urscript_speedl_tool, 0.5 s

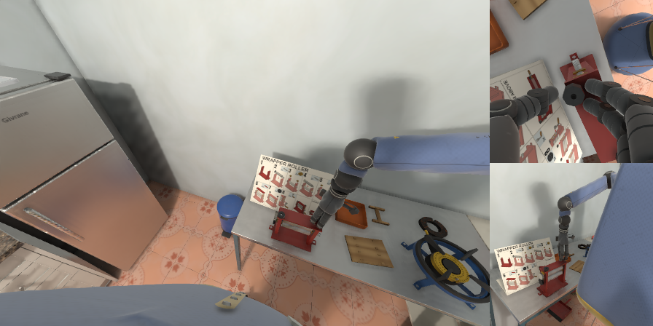R 330 667 343, 0 100 0, -73 0 -69, 36, tips 0 -30 177, 15 28 178, -15 28 178. Camera 878, 0 70 72, 100 0 0

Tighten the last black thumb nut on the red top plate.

speedl(in_tool([-0.005, 0.002, 0.000, 0.00, 0.00, -1.82]), a=5)
rq_move(196)
set_thumb([0.000, 0.000, 0.000])
set_index([0.000, 0.000, 0.000])
set_middle([0.000, 0.000, 0.000])
